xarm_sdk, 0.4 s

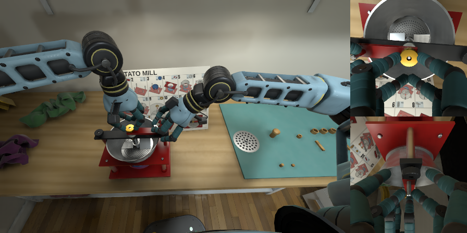R 393 -7 1056, 8 67 -74, -99 12 0, 50, tips 19 -33 131, 19 33 131, -19 12 131, -19 -13 131. L 420 83 1067, 0 0 -100, 7 100 0, 19, tips 19 18 130, 19 -17 130, -19 -6 126, -19 6 127. Base. Camera 131 -13 1410, 64 -11 -76, -16 -99 0
right.set_servo_cartesian([392.6, -7.0, 1056.1, 180.0, 42.3, -97.2])
right.set_gripper_position(381)
right.move_thumb(18.7, -33.4, 131.1)
right.move_index(18.6, 32.9, 130.8)
right.move_middle(-18.6, 12.4, 130.9)
right.move_ring(-18.6, -12.7, 131.4)
left.set_servo_cartesian([419.5, 82.6, 1066.5, -179.8, -0.1, 176.2])
left.set_gripper_position(148)
left.move_thumb(18.7, 18.3, 130.3)
left.move_index(18.6, -17.3, 130.4)
left.move_middle(-18.6, -6.4, 126.4)
left.move_ring(-18.6, 5.6, 126.6)
base.move(0.0, 0.0, 0.0)

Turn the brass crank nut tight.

right.set_servo_cartesian([392.4, -6.9, 1056.2, 180.0, 42.4, -97.2])
right.set_gripper_position(385)
right.move_index(18.6, 33.6, 130.7)
right.move_middle(-18.6, 12.2, 131.0)
right.move_ring(-18.6, -12.5, 131.3)
left.set_servo_cartesian([415.3, 73.1, 1067.4, -179.8, -0.1, 144.8])
left.set_gripper_position(33)
left.move_thumb(18.7, 4.3, 125.4)
left.move_index(18.6, 4.6, 121.5)
left.move_middle(-18.6, 3.1, 121.6)
left.move_ring(-18.6, -3.6, 122.4)
base.move(0.0, -0.1, 0.0)
